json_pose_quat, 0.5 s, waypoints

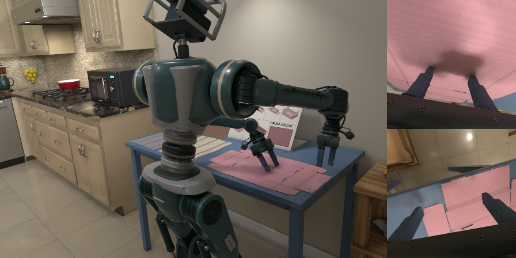R 507 -301 856, -28 0 -96, -96 -1 28, 110. L 425 -98 818, 0 -54 -84, 100 0 0, 65. Base. Camera -673 -778 1374, 65 70 -28, 72 -69 -7
{"right": {"position": [0.507, -0.301, 0.856], "rotation": [0.101, 0.702, -0.698, -0.099], "gripper": 0.110}, "left": {"position": [0.425, -0.098, 0.818], "rotation": [0.197, 0.679, 0.678, -0.200], "gripper": 0.065}, "base": [0.000, 0.000, 0.000]}

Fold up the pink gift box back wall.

{"right": {"position": [0.519, -0.353, 0.848], "rotation": [0.125, 0.698, -0.695, -0.121]}, "left": {"position": [0.420, -0.126, 0.811], "rotation": [0.194, 0.679, 0.679, -0.201]}}
